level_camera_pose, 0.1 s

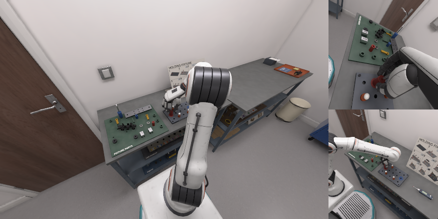R 54 587 587, 0 100 -1, -100 0 -5, 20, tips 21 43 176, 34 84 178, 9 85 177, -14 57 93, -30 56 83. Base. Head -28 45. Camera 658, 0 70 71, 100 0 0
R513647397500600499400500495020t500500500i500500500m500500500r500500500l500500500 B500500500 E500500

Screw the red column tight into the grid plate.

R513647397500600499407500536004t501516496i499492498m500494498r500500496l501501496
